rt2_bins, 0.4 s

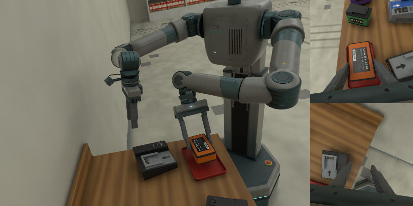R 707 -156 156, 15 -8 -99, -50 -87 -1, 62. L 621 109 76, 33 41 -85, 78 -63 0, 75. Camera 1195 489 684, -61 -61 -50, -63 76 -16

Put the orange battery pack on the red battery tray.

0 128 128 128 128 128 128 132 128 128 108 128 128 128 127
